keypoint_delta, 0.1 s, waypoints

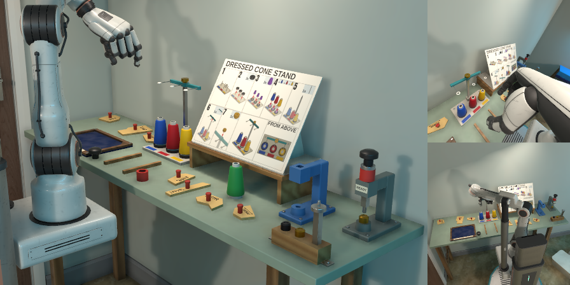R -295 337 2004, 16 94 29, 89 -1 -45, 45, tips 22 20 177, 22 112 178, 9 62 106, -14 57 94, -30 56 85. Base. Camera 1490, 0 30 96, 100 0 0

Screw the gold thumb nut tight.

R495502499500499505504500495t500500500i500500500m500500500r500500500l500500500 B500500500
